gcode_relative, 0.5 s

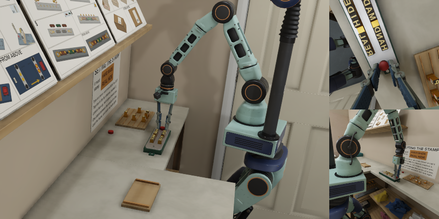R 423 51 869, 0 0 -100, 99 12 0, 25. Base. Camera -293 1864 1665, 34 -87 -35, -91 -40 10

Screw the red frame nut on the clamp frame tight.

G91 G1 X-1.4 Y0.8 Z-0.2 A0.0 B-0.2 C-59.4 S20.5
